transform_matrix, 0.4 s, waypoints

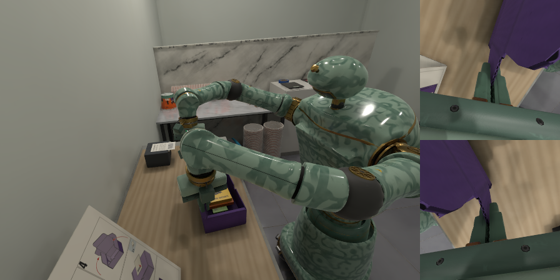R 655 -125 152, 3 16 -99, 95 -32 -2, 2. L 667 137 152, -1 -18 -98, -100 -9 3, 2. Base. Camera 723 532 567, -19 -86 -47, -97 24 -6
right matrix: 0.315 0.948 0.034 0.655 0.935 -0.317 0.162 -0.125 0.165 -0.019 -0.986 0.152; gripper: 0.002
left matrix: 0.098 -0.995 -0.011 0.667 -0.980 -0.094 -0.178 0.137 0.176 0.028 -0.984 0.152; gripper: 0.002
base: 0.000 0.000 0.000

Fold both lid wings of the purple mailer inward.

right matrix: 0.806 0.565 0.176 0.635 0.557 -0.825 0.098 -0.112 0.200 0.019 -0.980 0.150; gripper: 0.000
left matrix: 0.605 -0.790 0.101 0.647 -0.777 -0.613 -0.143 0.130 0.174 0.008 -0.985 0.151; gripper: 0.000
